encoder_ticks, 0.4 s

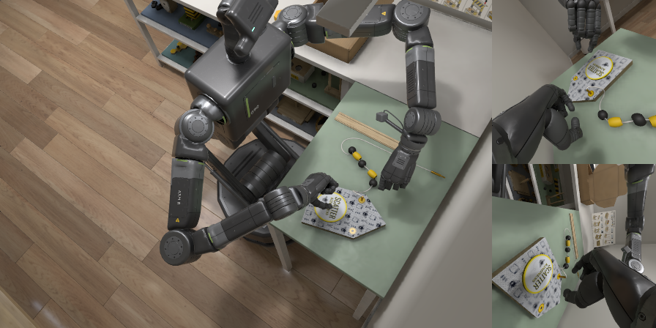R joints 58 55 -50 125 92 -59 -71, 416 -97 121, 55 28 -79, -45 89 0, 22, tips 15 21 124, 15 73 125, 6 43 74, -10 40 66, -21 39 60. L joints 103 35 -106 90 119 -48 -39, 509 62 87, 0 0 -100, -14 99 0, 5, tips 18 -33 106, 18 -62 108, 6 -43 73, -10 -41 65, -22 -39 58. Torso joints 231. Base. Camera 674 -471 1283, -40 23 -89, 73 66 -16
2710,2669,1481,3470,3093,1375,1245,22,15,21,124,15,73,125,6,43,74,-10,40,66,-21,39,60,3223,2446,847,3075,3401,1506,1602,5,18,-33,106,18,-62,108,6,-43,73,-10,-41,65,-22,-39,58,231,0,0,2048

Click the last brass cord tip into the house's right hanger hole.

2711,2669,1481,3471,3093,1374,1246,22,15,21,124,15,72,126,6,43,74,-10,40,66,-21,39,60,3175,2523,901,2912,3492,1352,1344,5,18,-33,106,18,-62,107,6,-43,73,-10,-41,65,-22,-39,59,231,0,0,2048
